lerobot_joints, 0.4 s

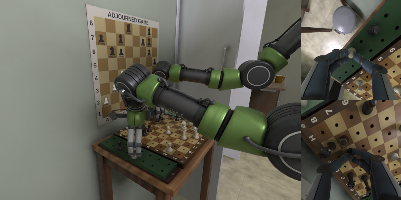R joints -19 31 65 -25 -71 -137, 670 -66 21, -9 0 -100, -92 38 8, 3, tips 0 -10 145, 12 11 147, -12 9 145. L joints 3 12 95 28 -88 123, 566 209 26, -4 10 -99, 53 -84 -11, 12, tips 0 15 145, 12 -15 146, -12 -14 147. Torso joints 609. Base. Camera 263 560 327, 55 -79 -28, -82 -57 0
{"right_j1.pos": -18.5, "right_j2.pos": 31.3, "right_j3.pos": 64.9, "right_j4.pos": -25.1, "right_j5.pos": -70.8, "right_j6.pos": -136.6, "right_grip.pos": 2, "right_thumb_x.pos": 0.0, "right_thumb_y.pos": -10.0, "right_thumb_z.pos": 144.7, "right_index_x.pos": 11.5, "right_index_y.pos": 11.4, "right_index_z.pos": 146.8, "right_middle_x.pos": -11.5, "right_middle_y.pos": 8.6, "right_middle_z.pos": 145.1, "left_j1.pos": 3.0, "left_j2.pos": 12.3, "left_j3.pos": 94.5, "left_j4.pos": 28.4, "left_j5.pos": -87.9, "left_j6.pos": 122.6, "left_grip.pos": 10, "left_thumb_x.pos": 0.0, "left_thumb_y.pos": 14.8, "left_thumb_z.pos": 145.2, "left_index_x.pos": 11.5, "left_index_y.pos": -14.9, "left_index_z.pos": 146.3, "left_middle_x.pos": -11.5, "left_middle_y.pos": -14.2, "left_middle_z.pos": 146.6, "t1.pos": 609.1, "forward.pos": 0.0, "left.pos": 0.0, "turn_left.pos": 0.0}

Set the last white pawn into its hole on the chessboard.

{"right_j1.pos": -18.5, "right_j2.pos": 31.1, "right_j3.pos": 64.3, "right_j4.pos": -25.1, "right_j5.pos": -70.3, "right_j6.pos": -136.3, "right_grip.pos": 7, "right_thumb_x.pos": 0.0, "right_thumb_y.pos": -14.1, "right_thumb_z.pos": 144.6, "right_index_x.pos": 11.5, "right_index_y.pos": 14.4, "right_index_z.pos": 146.4, "right_middle_x.pos": -11.5, "right_middle_y.pos": 12.7, "right_middle_z.pos": 145.1, "left_j1.pos": 2.8, "left_j2.pos": 12.5, "left_j3.pos": 93.9, "left_j4.pos": 28.4, "left_j5.pos": -87.4, "left_j6.pos": 122.6, "left_grip.pos": 0, "left_thumb_x.pos": 0.0, "left_thumb_y.pos": 6.4, "left_thumb_z.pos": 143.5, "left_index_x.pos": 11.5, "left_index_y.pos": -7.4, "left_index_z.pos": 145.6, "left_middle_x.pos": -11.5, "left_middle_y.pos": -6.3, "left_middle_z.pos": 144.9, "t1.pos": 608.5, "forward.pos": 0.0, "left.pos": 0.2, "turn_left.pos": 0.0}
